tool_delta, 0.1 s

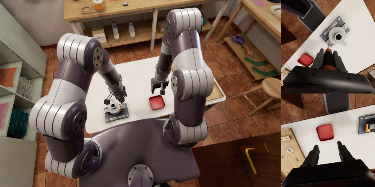R 111 731 397, 0 100 -1, -97 0 -24, 60. L -128 726 330, -1 100 0, -76 0 65, 30. Base. Head -13 63. Camera 956, 0 89 45, 100 0 0

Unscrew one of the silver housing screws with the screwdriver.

R500500500 L500500500500500499470 B500500500
